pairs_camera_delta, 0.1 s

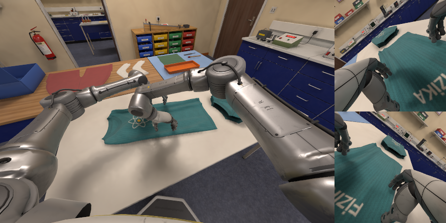R -15 90 641, 0 69 72, 98 -16 15, 74, tips 11 5 134, 24 96 136, 7 96 136, -11 97 132. L -66 -57 782, 0 69 72, -98 16 -15, 75, tips 11 -5 134, 25 -97 136, 7 -97 135, -12 -97 131. Base. Head 6 46. Camera 1379, 0 -69 -72

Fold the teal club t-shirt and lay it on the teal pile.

R: position x=-6 y=+3 z=+0 rotation rx=+0.0 ry=+0.0 rz=+0.5 grip=-1 thumb thumb_x=+0 thumb_y=+0 thumb_z=+0 index index_x=+0 index_y=+0 index_z=+0 middle middle_x=+0 middle_y=+0 middle_z=+0 ring ring_x=+0 ring_y=+0 ring_z=+0 | L: position x=+1 y=+3 z=+0 rotation rx=-0.1 ry=+0.4 rz=+0.3 grip=-1 thumb thumb_x=+0 thumb_y=+0 thumb_z=+0 index index_x=+0 index_y=+1 index_z=-1 ring ring_x=+0 ring_y=+0 ring_z=+0 | base forward=+0 left=+0 turn_left=+0.0
